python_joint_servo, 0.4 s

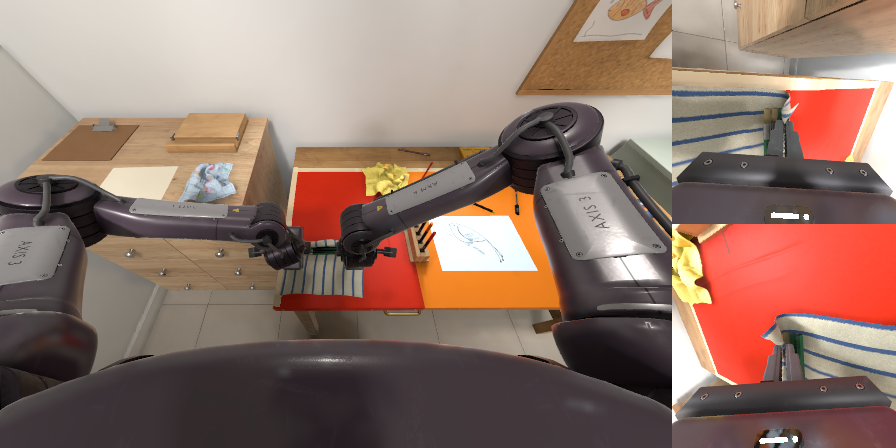R joints 94 13 -127 110 -56 -40 94, 456 -46 800, 53 0 -85, -85 0 -53, 5. L joints 78 38 -111 115 -56 -50 68, 455 113 798, 52 0 -85, 85 0 52, 2. Torso joints 710. Base. Head 0 56. Camera 127 1 1409, 56 0 -83, 0 -100 0
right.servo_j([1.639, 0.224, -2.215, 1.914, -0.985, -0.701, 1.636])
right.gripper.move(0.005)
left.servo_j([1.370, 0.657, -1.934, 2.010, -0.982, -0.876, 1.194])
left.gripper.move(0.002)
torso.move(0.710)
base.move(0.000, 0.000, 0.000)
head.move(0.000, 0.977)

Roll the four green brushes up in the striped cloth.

right.servo_j([1.617, 0.197, -2.227, 1.935, -1.021, -0.793, 1.700])
right.gripper.move(0.004)
left.servo_j([1.350, 0.655, -1.967, 2.044, -0.941, -0.990, 1.203])
left.gripper.move(0.003)
head.move(-0.003, 0.977)
